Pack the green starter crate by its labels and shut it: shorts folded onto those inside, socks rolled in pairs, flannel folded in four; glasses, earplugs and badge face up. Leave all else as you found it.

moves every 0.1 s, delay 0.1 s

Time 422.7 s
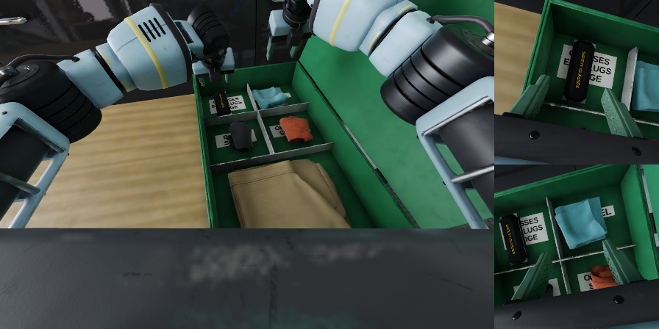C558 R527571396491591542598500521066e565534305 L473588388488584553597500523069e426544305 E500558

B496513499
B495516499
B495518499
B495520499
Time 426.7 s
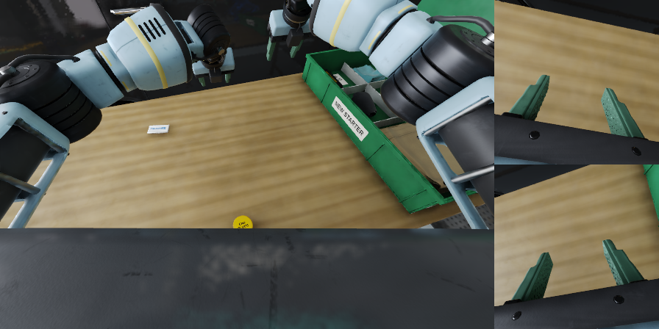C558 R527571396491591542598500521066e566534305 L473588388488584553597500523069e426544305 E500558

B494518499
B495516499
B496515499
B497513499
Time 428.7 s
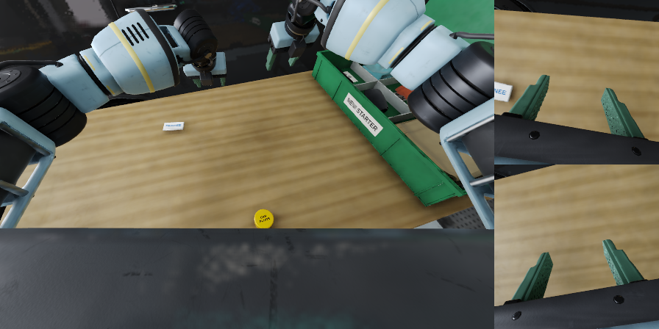C558 R526575387485590541594500534066e579538304 L469589388495584554600501507069e419545304 E500558

R497512464500486502500 L485507496499516500500
R496511464500486502500 L485507496499516501500
R496512464501486502500 L484508496499516501500
R497513464501486502500 L485507496499516500500
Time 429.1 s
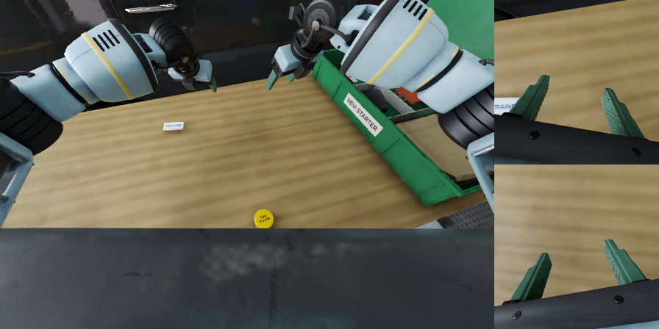C558 R524580371474589538585502553069e594544300 L462593386508585552598502482069e408548300 E500558

R497513464500486502500 L484507496499516500500
R496513464500486502503 L484508496499516500497
R496512464501486502500 L484508496499516500500
R497512464501486502500 L484507496499516501500
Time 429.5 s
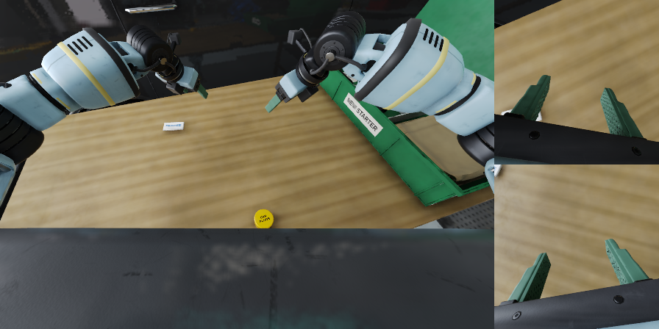C558 R523586355464587533572503569072e605550294 L455596384520586548591502459066e400550296 E500558

R497512464500486501500 L485507496499516501500
R497512464500486501500 L485508495499516501500
R497512464501486502500 L484508495499516500500
R497512463501486502503e515506487 L484507495499516500500
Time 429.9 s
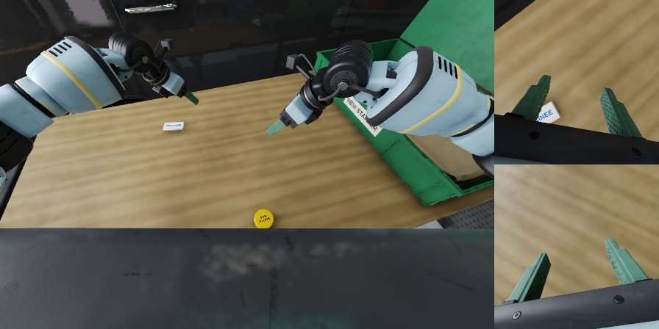C558 R522591339456586526556503583072e612554289 L448599382529587541578503438066e395552293 E500558

R497512463501486502500e514504488 L484507495499516501500
R497513464500486502500 L483507496499516501500
R497513464500486501500 L483508495499517501500
R497512464501486501500 L484507495499517500500
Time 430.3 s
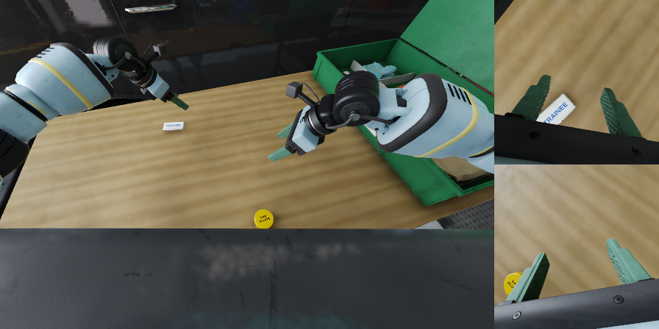C558 R520596323449584517537503593075e618557283 L441602380537588531561502421066e393554291 E500558

R498512463501486502500 L484507495499516500500
R498512463500487502503 L484508495499516501500
R498512463500487502500 L484507494499516501500
R498512464501486502500 L483507495499516501500
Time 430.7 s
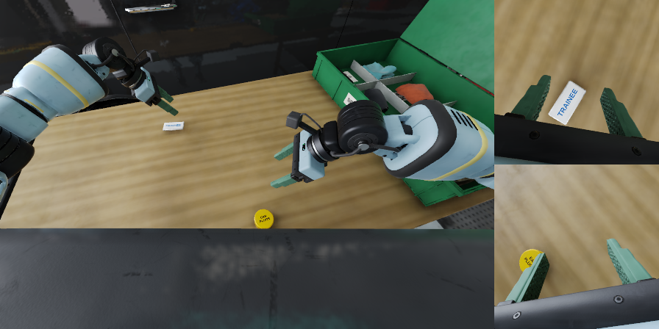C558 R519601306445583508517502599078e622560278 L434605377543588520539501408066e394555292 E500558

R498513463501486501500e506504491 L482508495499516501500
R497512464501486501500e504504493 L483507495499516501500
R498512463501486502500e504506492 L483507495499516501500
R499510470500489502500 L487506496500513501500
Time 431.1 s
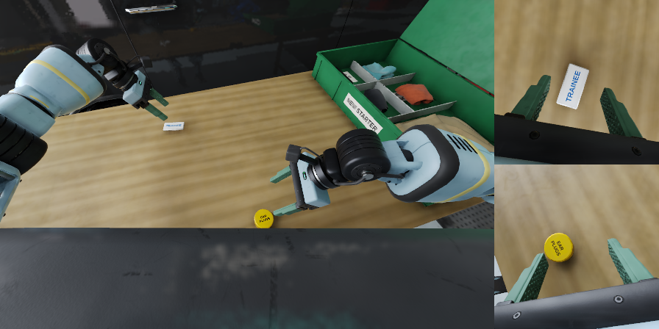C558 R518607290442582497495500600078e625563274 L426609375545589507516500401066e398555294 E500558

R500505485 L493502498500507500500
R500501497500499500500 L498500499
L500501500
hold
